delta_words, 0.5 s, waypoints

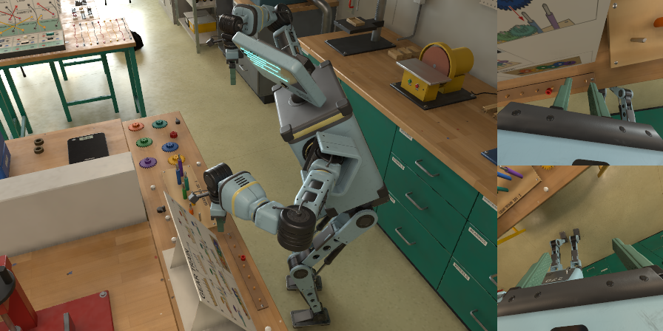R -72 769 1581, 0 100 0, -5 0 100, 110. L -103 1036 1005, 0 100 0, 7 0 100, 30. Base. Camera 1131, -1 62 79, 100 1 0

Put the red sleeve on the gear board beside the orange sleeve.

R right 0 L right 72 down 40 near 77 cw 14 tipright 1 B500500500
